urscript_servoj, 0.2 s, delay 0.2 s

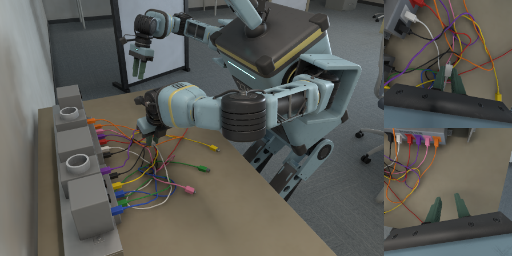R joints 127 80 -83 124 92 -86 25, 448 -363 193, 28 10 -96, 33 -94 0, 32. L joints 129 22 -105 100 97 -55 -3, 504 -8 91, 7 -37 -93, -98 -20 1, 16. Torso joints 363. Base. Camera 720 829 680, -34 -78 -53, -91 40 0
servoj([2.2247, 1.3991, -1.4457, 2.1642, 1.6058, -1.4948, 0.4346]) # right
rq_move(181) # right
servoj([2.2440, 0.3913, -1.8403, 1.7462, 1.7013, -0.9543, -0.0595]) # left
rq_move(218) # left
set_torso([0.363])
set_base([0.000, 0.000, 0.0000])

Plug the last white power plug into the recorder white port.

servoj([2.3412, 0.2815, -1.8943, 1.6348, 1.5958, -0.9477, 0.5275]) # left
rq_move(237) # left
